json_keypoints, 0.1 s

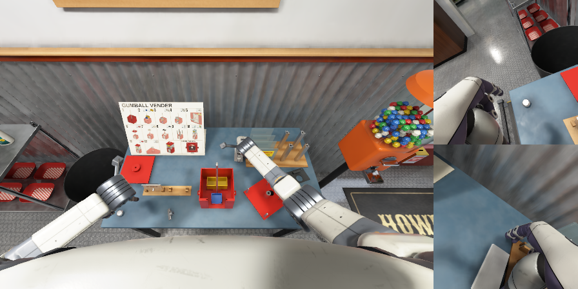R 622 -123 59, 0 0 -100, 100 -10 0, 96, tips 15 -12 123, 23 106 124, 6 106 125, -10 40 66, -21 39 60. L 305 357 214, 16 -6 -98, 17 -98 9, 72, tips 15 12 123, 16 -106 124, 6 -44 75, -10 -40 66, -21 -39 59. Base. Head 0 56. Camera 121 0 865, 56 0 -83, 0 -100 0
{"right": {"points": [622.3, -122.9, 179.2, 564.5, -117.1, 59.2, 680.0, -128.2, 59.1], "thumb": [15.1, -12.3, 123.0], "index": [23.2, 105.6, 124.3], "middle": [6.1, 106.3, 125.3], "ring": [-10.0, 40.1, 66.2], "little": [-21.0, 38.9, 59.6]}, "left": {"points": [285.1, 364.2, 331.8, 312.2, 312.0, 217.6, 296.9, 402.0, 209.6], "thumb": [14.8, 11.8, 123.1], "index": [15.6, -105.8, 123.6], "middle": [6.1, -43.8, 74.7], "ring": [-9.7, -40.3, 66.0], "little": [-21.3, -38.8, 59.4]}, "base": [0.0, 0.0, 0.000], "head": [-0.002, 0.977]}

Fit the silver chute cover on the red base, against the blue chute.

{"right": {"points": [622.3, -122.4, 176.7, 564.5, -116.7, 56.7, 680.0, -127.7, 56.6], "thumb": [14.9, -12.0, 123.1], "index": [23.1, 105.7, 124.2], "middle": [6.0, 106.3, 125.3], "ring": [-10.2, 39.4, 66.6], "little": [-21.6, 38.6, 60.4]}, "left": {"points": [285.1, 364.2, 331.8, 312.2, 311.9, 217.6, 296.9, 402.0, 209.6], "thumb": [14.8, 11.7, 123.1], "index": [15.6, -105.2, 123.7], "middle": [6.0, -44.1, 74.7], "ring": [-9.7, -40.3, 66.1], "little": [-21.0, -38.9, 59.5]}, "head": [-0.003, 0.977]}
